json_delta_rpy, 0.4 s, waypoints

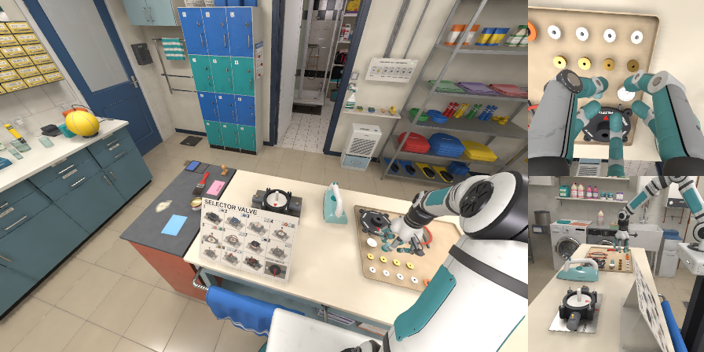R 532 -208 152, 1 0 -100, 77 64 0, 43, tips 0 -29 147, 28 -9 147, 17 24 147, -17 24 147, -28 -9 147. Base. Head 15 41. Camera 24 208 861, 72 20 -66, 26 -97 0

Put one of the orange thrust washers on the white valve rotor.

{"arm": {"position": {"x": -49.7, "y": -140.7, "z": -32.5}, "rotation": {"roll": 0.2, "pitch": 0.7, "yaw": -3.2}, "thumb": {"thumb_x": 0.0, "thumb_y": -0.1, "thumb_z": 0.0}, "index": {"index_x": 0.2, "index_y": 0.4, "index_z": 0.4}, "middle": {"middle_x": 0.1, "middle_y": 0.0, "middle_z": 0.0}, "ring": {"ring_x": -0.1, "ring_y": 0.1, "ring_z": 0.0}, "little": {"little_x": -0.2, "little_y": 0.4, "little_z": 0.0}}, "base": {"forward": 0.0, "left": -0.1, "turn_left": 0.0}}
